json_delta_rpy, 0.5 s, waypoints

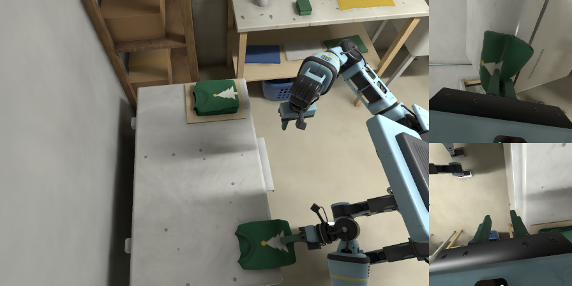R 471 -308 1027, 1 1 -100, 100 8 1, 41. L 540 63 879, 85 -1 -53, -53 -1 -84, 7. Base. Camera 772 231 1940, -2 -48 -88, -100 8 -3

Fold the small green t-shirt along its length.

{"right": {"position": {"x": 10.1, "y": 22.3, "z": -13.4}, "rotation": {"roll": -1.5, "pitch": -6.8, "yaw": 18.6}, "grip": 0.42}, "left": {"position": {"x": 12.8, "y": 0.6, "z": -8.5}, "rotation": {"roll": 0.0, "pitch": -6.9, "yaw": 0.0}, "grip": 0.25}}
